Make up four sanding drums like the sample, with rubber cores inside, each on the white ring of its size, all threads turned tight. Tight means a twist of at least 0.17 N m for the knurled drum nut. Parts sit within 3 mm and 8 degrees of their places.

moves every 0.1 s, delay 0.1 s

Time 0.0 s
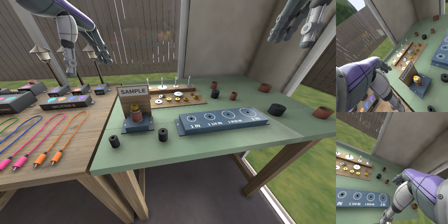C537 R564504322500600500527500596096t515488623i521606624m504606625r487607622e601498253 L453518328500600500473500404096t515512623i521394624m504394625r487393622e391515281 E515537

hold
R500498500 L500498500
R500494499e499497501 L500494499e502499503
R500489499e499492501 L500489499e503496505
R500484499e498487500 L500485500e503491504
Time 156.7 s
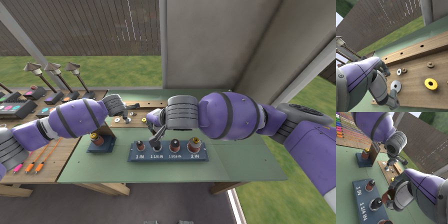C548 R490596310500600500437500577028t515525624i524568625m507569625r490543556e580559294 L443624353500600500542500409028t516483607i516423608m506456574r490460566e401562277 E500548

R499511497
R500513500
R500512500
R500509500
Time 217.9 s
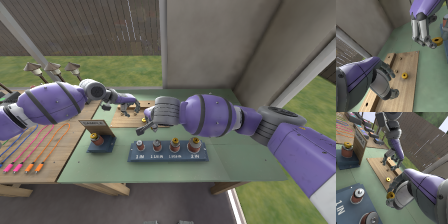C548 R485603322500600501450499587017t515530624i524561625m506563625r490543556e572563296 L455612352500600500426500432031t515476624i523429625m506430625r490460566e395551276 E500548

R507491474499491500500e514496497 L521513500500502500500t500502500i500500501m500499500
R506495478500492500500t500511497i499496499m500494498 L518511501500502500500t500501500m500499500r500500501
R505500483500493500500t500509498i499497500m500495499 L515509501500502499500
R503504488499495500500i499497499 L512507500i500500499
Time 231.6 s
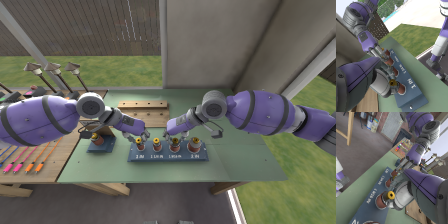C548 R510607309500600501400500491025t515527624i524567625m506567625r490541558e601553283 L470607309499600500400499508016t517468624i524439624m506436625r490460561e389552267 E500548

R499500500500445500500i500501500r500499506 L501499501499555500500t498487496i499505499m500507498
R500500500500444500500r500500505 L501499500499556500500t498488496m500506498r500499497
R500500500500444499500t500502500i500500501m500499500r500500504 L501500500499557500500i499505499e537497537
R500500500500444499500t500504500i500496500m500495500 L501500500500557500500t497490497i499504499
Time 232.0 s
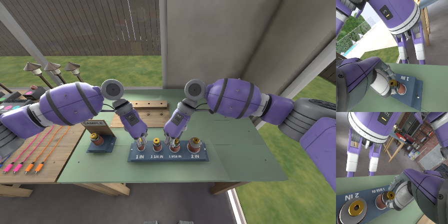C548 R509607309499600501437500422026t515527624i524568625m506568625r490540564e587553293 L470607309500600500437500577017t516469624i524438625m506436625r490459558e401555281 E500548

R500500500500447499500e457493519 L501499500500554501500t498492498i499503499m500505498r500499499
R500500500500480499500t501505499i500498499m500498499 L501499499499520501500t499497499i500502499m500502499
R501500500500525499500t501512497i499496499m500497498r500500497 L501499499499476501500t501500500i501500500m500499500r500500501e485499490
R501500499501550499500t501514496i499495499m500496498 L501500499500452500500t500501500i500499500m500499500r500501501
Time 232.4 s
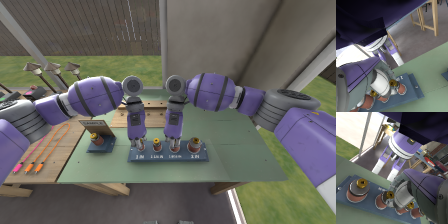C548 R509607309499600500468500405019t515531624i524565625m506564625r490540565e576552298 L470607309500600500468500595019t516470624i524438625m507435625r490458557e410553289 E500548

R501500499500555500500t502514496i499493498m500494498r500500497e545503477 L501500500500445500500t501501500i500498500m500499500
R500500499500556500500r500500497 L499500500500444500500t501502500i499498500m500498500
R500500499500556500500t503514496i499493498m499493498 L499499500500445500500i500498500
R500500499500554501500t503513496m499494498r500500497 L500500499500448499500e470491466
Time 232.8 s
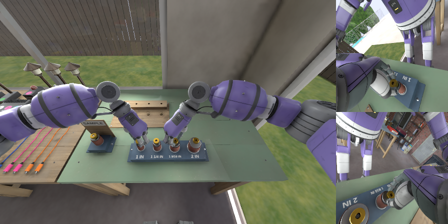C548 R509607309501600500413501451017t514531624i524564625m507564624r490540562e590553291 L470607309499600500412499548023t516472624i524435625m507433625r490459558e398553279 E500548

R500500499500551501500r500501497 L500500499501449499500i500499500r500500501
R499500499500549501500t502512497i499495499m500496499e518517475 L499500499500451500500t499500500i500499500r500501503
R499500499501548501500t502511497r500501497e507537473 L500500499500453500500t499501500r500501505e487500477
R499500500501547501500t502510497e497543476 L501501499500454500500t499497500i500503500m500504500r500501507e494515479
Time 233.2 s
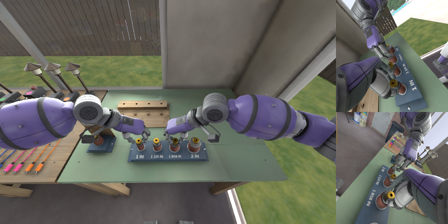C548 R509607309501600500403501524017t514531624i524564625m506563625r490541558e602556281 L470607309499600500403499475025t516473624i524434625m507433625r490460560e387549265 E500548

R500500500501549501500t503509498i499496499m500497499r500501498 L501501499500453500500i499502500m500502500r500500505e501529481
R500499501501545501500t502507498i500497499 L500500500501456500500t499499500m500502500r500500503
R499499501501509500500t501502500i500499500m500499500r500500501 L500499501501491500500t500497499i499501500m500502499
R499500500500472499500t499500500i500501500m500501500 L500500501500528500500t501488497i499506499m499507498r500499498e496484506
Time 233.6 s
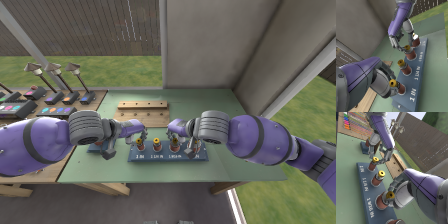C548 R509607309500600500431500572018t514530624i524564625m506563625r490542556e599570274 L471607309499600500431500428022t515471624i523436625m507435625r490460566e386558258 E500548

R500500501500456499500t500499500 L499501501500544500500t502479493i499510497m499510496r500500497e497476513
R500500501500454500500t499499500i500502500m500502500 L499500502500545500500t502479493m499510496
R500500501500453501500t500498500i500503500m500503500 L500499501500547499500t500481494i499509497r500500497
R500500501500451501500t500498500 L501500501499549499500t499483495r500500497
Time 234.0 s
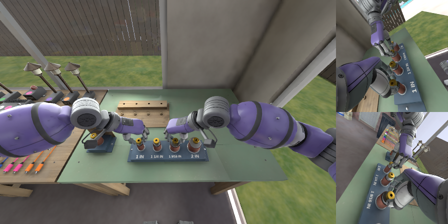C548 R509607309500600500401500513023t514528625i524566625m506566625r490542557e601561279 L470607309499600501401499486017t517469624i523437625m505437625r490460562e387552265 E500548

R500500500500449500500i500501500m500501500 L501500501499552500500t498485496i499508498m500508498
R499500500500446500500t500498500r500499503 L501499500499555500500t498486496i499507498m501507498r500500497
R499500500500444500500t501499500r500499505 L501499500499557500500t497488496i499506498m501506498e534505538
R500499500500444499500m500501500r500499506 L501500500500557500500t497490497i499505499m500505498r500499497
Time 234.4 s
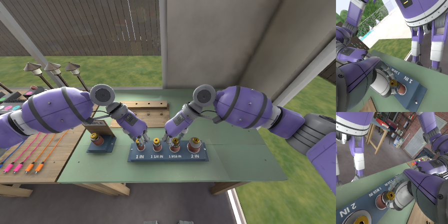C548 R509607310499600501416500446026t514526625i524567625m506567625r490541559e593560286 L470607309500600500415500553017t517469624i523438625m506437625r490460559e395555275 E500548

R500500499500444499500t501505500i500496500m500497500r500499506 L501500500500556500500t497492497i500503499m500504498
R500500499500443499500t501505499i500498500m500498500e455490524 L501499500499557501500t497493498m500503499e538497532
R500500500500458499500t500501500i500499500m501500500r500500502e468486518 L501499500499543501500t498495499i500502499m500502499e528491524
R500500500500500499500t500502499i500499500m501500500 L501499500500501501500t500499500i499500500m500501500
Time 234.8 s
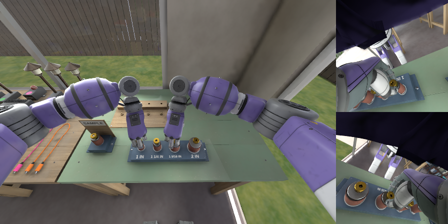C548 R509607309499600500486500401022t515529624i524565625m506565625r490540566e572556299 L470607309500600500485500599018t515470624i524437625m506436625r490459557e413554291 E500548

R500500499500538499500t500509498i499495499m500496499r500500499 L500499499500463501500t501500500i499500500m500499500r500500501
R501500499500554499500t501517495i499491498m499492497r500500497e543505479 L500500499500447500500t501501500i500499500m500499500e464500472
R501500499500556500500t503521493i499490497m499491496 L500500500500445500500t501502500i500498500m500498500
R500500500500557501500t503519494m500492497r500500497 L500500500500444500500t501502500i500498500m500497500
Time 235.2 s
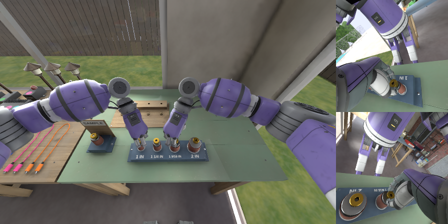C548 R509607309501600500435501424017t514531624i524564625m506564625r490540564e582557294 L470607309499600501435499576022t515472624i524435625m506435625r490459558e405554285 E500548

R500500500500556501500t503517495r500500497e540500472 L500500499500444499500i500498500
R500500500500555501500t503515496i498492498m500494498 L499500499500445499500
R500500499500553501500t503514496i498493498r500500497e524507475 L499500499500447499500r500501502e475489468
R499500499500549501500t503512496i498494498m500495498r500501497e512525474 L500500499500451500500t500501500r500501505
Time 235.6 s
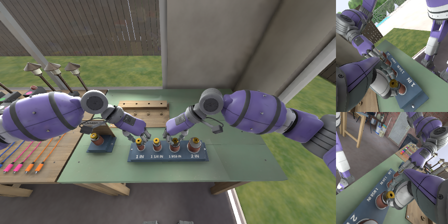C548 R509607309501600500400501507017t514532624i524563625m506563624r490540560e601559280 L470607309499600500400499492026t516473624i524433625m506432625r490459558e388550267 E500548

R499500500500547501500t503509498i499495499m500496499e500537475 L501500499500454500500t499499500i500501500m500501500r500501508e490505478
R500500500500548500500t503509498i499496499m500497499r500501498 L501500499501453499500e497523478
R500500500500549500500t503509498r500501498 L500500500501451500500t500492498i500504499m500504498r500499502e505533483
R499499501500540500500t503508498e481526495 L500500501500460500500t500496500i500504500m500504500r500500501
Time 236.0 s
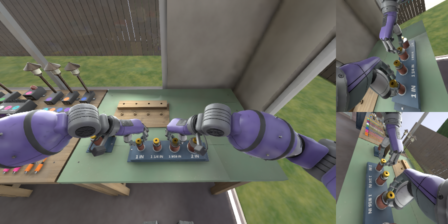C548 R509607309500600500423500564018t514531624i524564625m506564625r490541558e600569273 L470607309499600500423499436024t515473624i524434625m506433625r490460566e385554260 E500548

R500499501501520500500i499496499m500498499r500501499 L500499502501480499500t500492498i500503499m500504499r500500499
R500500501t503507498i499497499 Lt501484495i499506498m500507497r500500497
Lt503477492i498509497m499509496
Rm500499500 Lt503480493i499508498m499508497r500500497
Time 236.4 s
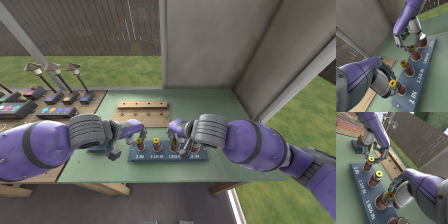C548 R509607309500600501443499582019t515530624i523563625m506563624r490542556e595576272 L470607309500600500443501418017t515469624i523437624m506437624r490460563e388561258 E500548

R500500500499488500500t501504499i500498499 L500501500499512501500t503480493i499509498m499509497r500500497
R500501500499468499500t500501500i501500500m500501500 L500501500499532501500t503481494i499508498m500508497e494482504
R500501500500455499500t500499500i500501500 L500501500500545500500t502483495r500500497e494472511
R500500500500452500500t500498500i500501500m500502500 L499501501500547500500t501485496i499507498m500506498r500499497
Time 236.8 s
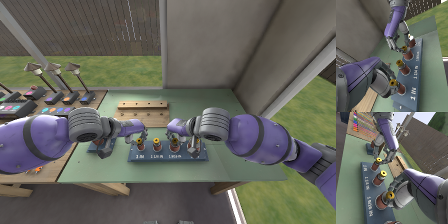C548 R509607309501600500421500561020t515529624i524564625m506564625r490542556e598572272 L470607309499600500421499439017t516468623i524437625m506437624r490460560e386557258 E500548

R500500501499452500500t499498500i499502500m500502500 L499500501499547500500t500487496m500505498
R500500501499451500500t500498500i500503500m500503500 L500500500499550499500t499488496i499506498r500499498
R500500501499447500500t500498500m500501500r500499502 L501500501499554499500t499489497m500504499r499499499
R500500500500444500500m500501500r500499505 L501500500500556500500t499490497i499505499r499499499e528506537
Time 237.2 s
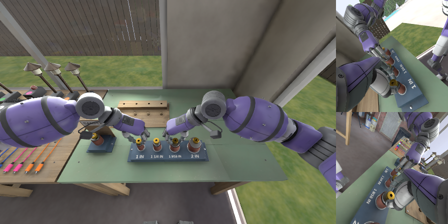C548 R509607309501600500400501492025t515527624i524567625m506567625r490542556e599564279 L470607309500600500400500507017t516469624i524437625m506437624r490459557e389553266 E500548

R500500500500443500500r500499505 L501500500500557500500m500503499r500499499
R500500500500444500500r500499506 L501500500499557500500r500499499
R500500500500445499500t500503500i500498500m500499500r500499506 L501500500499556501500t498490497
R500500499500444499500t500505500i500495500m500496500 L501500499500557501500i499504498e538498533
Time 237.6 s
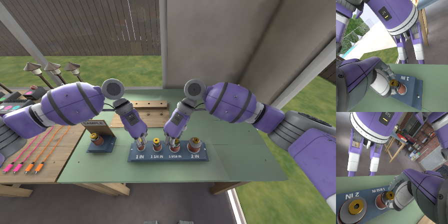C548 R509607309499600501447500415026t515526624i524568625m506567625r490540564e580562293 L470607309501600500447500585018t516469624i524437625m506437625r490457556e406556285 E500548

R500500499500448499500e461482523 L501500499500552501500t498493498i499504499m500502499e533487529
R500500500500485499500i500499499m500499500 L500500499500515501500t500497500i500501500m500501500
R501500500500529499500t501509498i499498499m500498499r500500498e522497493 L500500499500472501500t501500500i500500501m500499500e482495489
R501501499500551499500t501514496i499494498m500495498r500500497 L500500499500450500500t501501500i500499500m500499500
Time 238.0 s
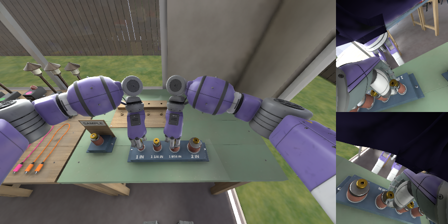C548 R509607309499600500475500403020t515529625i524565625m506565625r490540566e572557298 L470607309500600501475500597019t516470624i524436625m506436625r490457556e412553291 E500548

R501500499500555500500t502514495i499493498 L500500500499445500500t501502500i500498500m500498500
R500500500500556501500t502512496r500500497 L500500500499444500500t501502500i500497500m500498500
R500500500500556501500t503513496i499492498m499493498r500500497e540501472 L500500499500444500500i500498500e465493464
R500500499500555501500t503514496 L499500499501445500500
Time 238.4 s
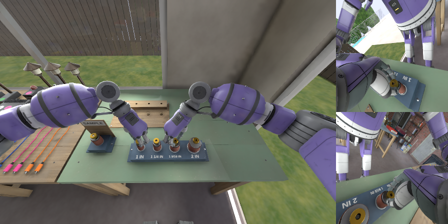C548 R509607310501600500408501462017t515532624i524564625m506564625r490540562e594560286 L470607309499600500408499538025t516473624i524433626m506434625r490457556e394552275 E500548

R500500499500553501500t502515496i498491498r500500497 L499500499500447500500
R500499499500551501500t502514496i498492498e515519473 L500501499500449499500t499500500m500499500r500502504
R500499499500549501500t502513496i499493498m500495498r500501497e504530475 L501500499500452499500t499501500i500499500r500501505e488508473
R500500500500548500500t503512497i499495499m500496499 L501500499501454500500t499496500i500504500m501504500r500502510e496524476
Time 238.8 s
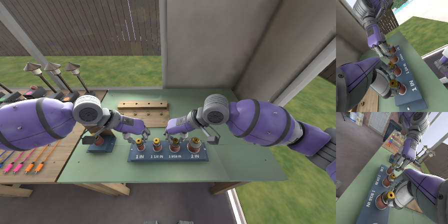C548 R509607309500600500404500527017t514531624i523563625m505563625r490540559e601563277 L470607309499600500404499472025t516473624i524433626m506433625r490458558e387549265 E500548

R499500501500549500500t503510498i499496499m501497499r500501498 L500501499501451500500t499494499i499504499m501502500r500501507e504534480
R500499501500538501500t502506498i499497499m500498499 L500499501501462500500t499497500i500504500
R500500500500501500500t500502500i500499500m500499500r500500501 L499500501500499500500t500496499i500502499m500502499
R499500500500466499500t499500500i501500500m499500500r500499501 L500501500500534500500t502489497i499505499m499506498r500500498e495479508
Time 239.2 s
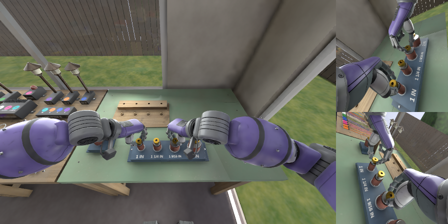C548 R509607309499600500433499575018t515530624i523564625m506563625r490542557e598573272 L471607309500600500433500426021t515471624i524436625m507435625r490460566e387560258 E500548

R500500501500454499500t500499500i500501500m500501500 L500501501500546500500t502482494i499508497m499509497r500500497e498476515
R501500501500453500500t500499500i500502500m500502500 L499500502500546500500
R501500501500451500500t500498500i500503500m500503500 L500499501500549499500t500484495i499508498r500500497
R500501501499447500500t499498499 L500499501500554499500m500507498r500500497
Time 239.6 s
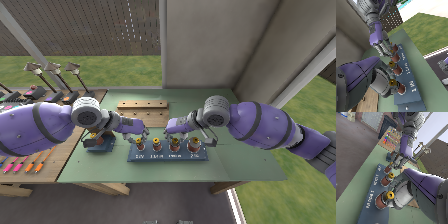C548 R509607309500600501401500517022t515528625i524566625m506565625r490541558e601565276 L470608309499600500402499482017t517469624i524437625m506436625r490460563e387553263 E500548

R500500500499445499500t500498500r500500502 L501499501500556500500t499486496
R499499500500444500500r500500505 L501499501499557500500i499507498m500506498r500499497
R499500500500444500500m501501500r500499506 L501500500499556500500t498488497i499506498e535503539
R500500500499443499500t501501500i500499500m501500500r500500506 L501500500500557500500t498489497i499505498m500505498r500499497
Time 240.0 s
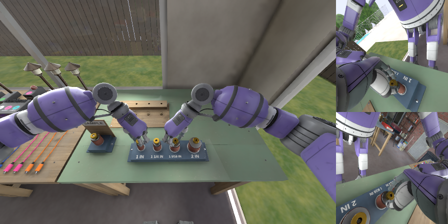C548 R509607309499600501420500440026t514526625i524567625m505567625r490540561e591562287 L470608309500600500419500559017t517469624i524438625m506437625r490459559e397557276 E500548

R500500500500444499500t501502500 L501499500500558500500t498491497m501504498
R500500500500444499500t501509498i499496499m500496499r500500501e457486523 L501499500500557501500t498492498i499503499m501503499r500499498e537492532
R501500500500473498500t500503500i500497500m500497500r500500501e480484514 L501499500499528501500t499496499i500502500m500502499r500499500e518487518
R501499500500517499500t500505499i499498500m500498500 L501499500499484501500t500499500i500500501m499500500r500500501
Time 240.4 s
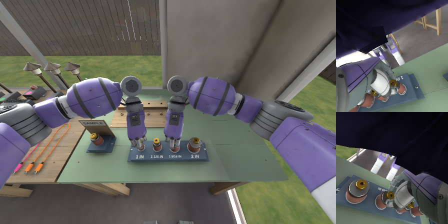C548 R509607309499600500485500401020t515530624i524565625m506565625r490540566e572557298 L470607309500600500484500599019t517470624i524437625m506436625r490458557e413554291 E500548

R501500499500546500500t501513496i499494498m500495498r500500498 L501500499500455500500t500501500i500499500m499500500
R500500499500554500500t503522492i498490496m500491496r500500497e543506477 L500500499500446500500t500502500m500499500r500501501e463499470
R500500499500557500500t503519493i499491497m499492496 L499500499500443500500t501502500i500498499m500498500
R500500499500557500500t503518494i499491497r500500497 L500499500500444500500t501502500m500497500
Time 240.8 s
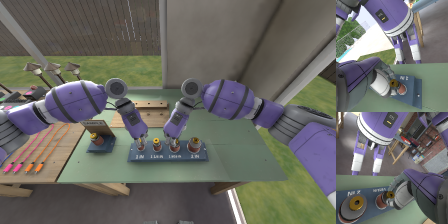C548 R509607309500600501422501438017t515532623i524564625m506564624r490540563e588559290 L470607309499600500421499561023t516472624i524435625m506435625r490458558e399553280 E500548

R500499499500555501500r500500497 L500500500500445499500i500498500m500498500
R500499500500553501500m500493498 L500500499501447499500t500501500r500500502e472490466
R499499500500551501500r500500497e519512475 L499500499501449500500t499501500r500501505
R499499499500548501500e508525475 L500500499500453500500i500499500r500501506e486497476
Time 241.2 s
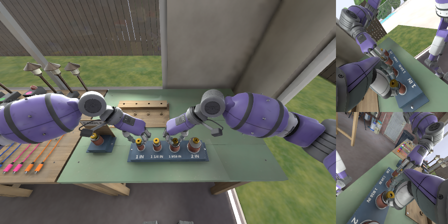C548 R509607309501600501401501513017t515532624i524564625m506563624r490540560e601562278 L470607309499600500401499485026t517473624i524433625m506433625r490459560e387550266 E500548

R500500500500547501500t503517495i498492498r500501497 L501500499500454499500t498496500i500503500m501503500r500501506e493513478
R499500500500549501500t503516495 L501500499500452499500t499496500i499501500m501501500e500528480
R499499501500546500500t502512497i499494499m500495498 L500500500500455499500t499499500m500501500e506531487
R499499501500514500500t500505499i500497499m500498499r500500501 L500500501501486500500t500497499i500501500m500501500
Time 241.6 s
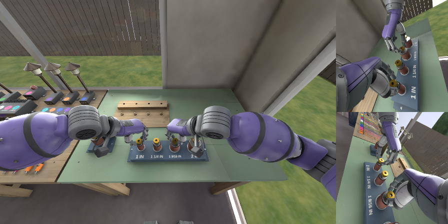C548 R509607309500600500433500574017t515531624i523564625m506563625r490541557e598572273 L470607309500600499433499426022t515472625i523435625m506434625r490460566e387559258 E500548

R500500501500474500500t500500499i501500500m500501500r500499501 L500500500500526500500t501489497i500505499m500506498r500500498e496484506
R500500501500455499500t500499500i500502500m500502500 L499501501500545500500t502481494i499509498m500509497r500500497e496472514
R501500501500453499500t500499500i500502500m500502500 L499500502500546500500t502480493i499509497m499510496
R501500501500452500500t500499500i500502500m500502500 L500499501500547500500r500500497
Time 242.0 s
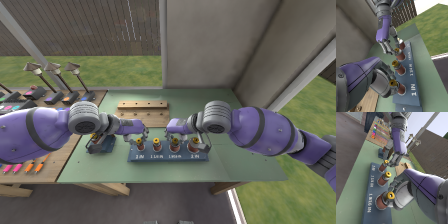C548 R509607309501600501405500531022t515529624i524565625m506565625r490540558e601564276 L470607309499600500405499469017t517468624i524437625m506436625r490460563e386552262 E500548

R500501501499449500500 L500499501500551500500t499482494r500500497
R500500501499445500500 L501499501499555499500t498484495
R500500500499444500500t500499500i500499500r500500502 L501499501499556499500t498485495i498506498r500499497
R500500500500444500500i500499500 L501499500499557500500m500508497e535504539
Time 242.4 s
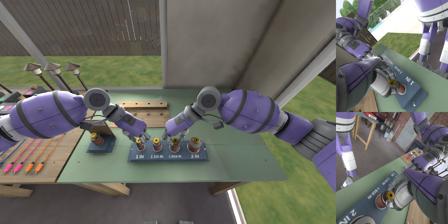C548 R509607309500600501411500454023t515528624i524566625m506567625r490540559e592561286 L470607309500600500410500544016t517468624i524438624m505436625r490460560e395555275 E500548

R499500499500443499500t500498500i500501500m500501500r500500504 L501499500500558500500t498486496i499505499r500499497
R500499499500443499500t500503500i500497500m501497500r500500506 L502499500500558500500t498487496
R500499500499445499500i499499500m500499500 L502499499499556501500r500499498e538495532
R500500500499461499500t501512498i499495499m500495499r500501501e470484518 L501499499499540501500t499492498i499503499m500505499e526487524
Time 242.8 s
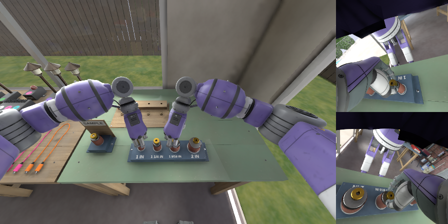C548 R509607309499600501474500403021t515529624i524565625m506565625r490540565e574559297 L470608309500600501474500596017t516468624i524438625m505436625r490458557e411555289 E500548

R500500500500504499500t502520494i498491497m500492497r500500497 L501499499499497501500t500498500i499500500m500501500r500500501
R501500499500540499500t502522492i499489496m500491496r500500497 L501499499500461500500t500501500i500499500m500499500e475498483
R501500498500554500500i499487496m500490496r500500497 L500499499500447500500t500501500i500498500m500499500
R500499499500555500500t502519494i499489497m499491497r500500497e544503476 L500500500500445500500t501501500i500498500m500498500
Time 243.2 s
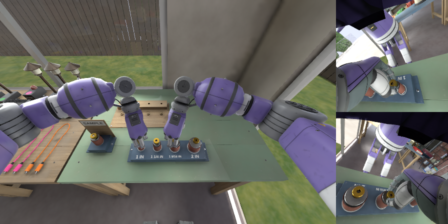C548 R509607309500600501441501419017t515532624i524563625m506564624r490540562e583558293 L470607309500600500441500581021t516471624i524436625m505434625r490458558e404553285 E500548

R500499500499556500500t502518494 L500500500500444500500t501501500
R500500500499555501500t502517494i498491497m499492497r500501497 L500500500500445499500i500499500e467492464
R500500500500555501500t502515495i498493498m500494498r500501497 L499500499500445499500t500500499m500500499
R500499499500553501500t502512496i498494498m500496498e523509474 L499500499500448500500
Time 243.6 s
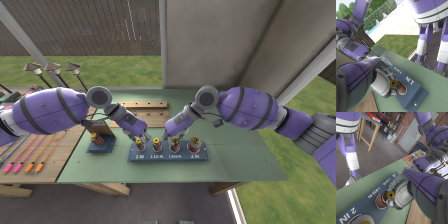C548 R509607310501600500402501478017t515532624i524563625m506563624r490541559e595558285 L470607309499600500402499520024t517472624i523434625m505433625r490458558e393551274 E500548

R499499499500550501500t502511497m500496499r500501498e511524474 L500500499500451500500e484501472
R500500500500547501500t502511497i499494499 L501500499500453499500t498501501m501500501r500501508e492515475
R500500500500549500500r500501499 L501500499500452500500t498498501i500503500m501503501e499528477
R499499501500550500500r500501499e483529493 L500501500500451500500m501504500e507535484
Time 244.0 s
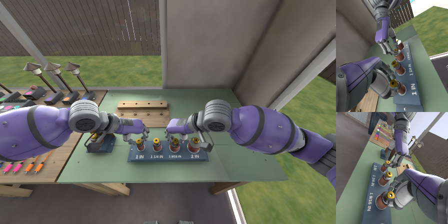C548 R509607309500600500419500558018t515531624i524564625m506564625r490542556e601568274 L470607309499600499419499442023t515472624i523434625m506434625r490460564e386556259 E500548

R499499501501537501500 L500500501501463500500t500494499m500503499
R500499501501517500500t502510497i499495498m500497498 L500500501501483500500t502485495i499507498m499507497r500500498
R500499501500505499500t502509498i499496499m500497499 Lt503479493i499509497m499509496r500500497
Rt502506498i499497499m500498499 Lt502483494m500507497
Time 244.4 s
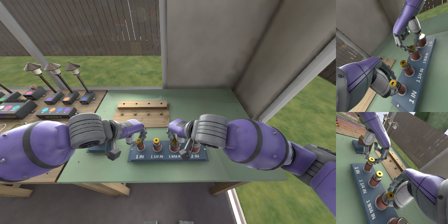C548 R509607309499600501443499582018t515531624i524563625m506563625r490543556e596574272 L470607309500600500443500418018t515469624i523437625m506437625r490459565e388562257 E500548

Lt502485496i499507498m500506498r500500497
R500500501500499500500t501503499i500498499m500499499 L500500501500501500500t502486496r500500497
R500501501500497500500t500501500i501500500m500500499 L500501500500503500500t501491498i499504499m500503499
R500502500500484500500t499500500i500501500m500501500 L500502500500516500500r500499497
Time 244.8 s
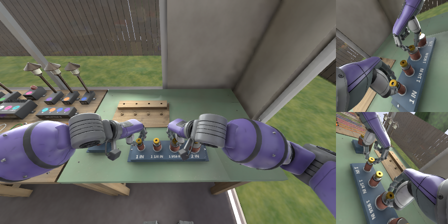C548 R509607309499600501441499581020t515529624i524563625m506563624r490543555e596574273 L470607309500600500441500419018t515470624i524437625m506437625r490459561e388562257 E500548

R500502500500465499500t500499500i500502500m500502500 L500502500499535501500t501492498i499503499e493480506
R501501500500454499500t500498500i500503500m500503501 L500502500499546500500r500499497e495472514
R501500501499452500500i500503500m500503500 L500501501500547499500t500490497i499504499
R500500501499454500500m500501500 L499501501500546499500t500489497i500505499m500503499r500499498
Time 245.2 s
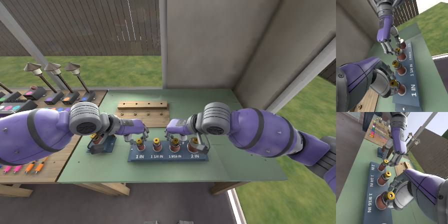C548 R509608309501600501406500533024t515527624i524566625m506566625r490543555e601565276 L470608309499600500406499466018t516470624i523437625m506437624r490458557e386554262 E500548

R500500500499451500500t500499500m500501500r500498504 L499501500500550500500t499488497i500506499m500504499
R500500500499447500500i500501500r500497506 L500501500499553500500i499507498r500499499
R500500501500445500500r500497507 L501501500499555500500e528506537
R500500501500445500500m501501501r500499506 L501501500499555500500t499489497i499506498
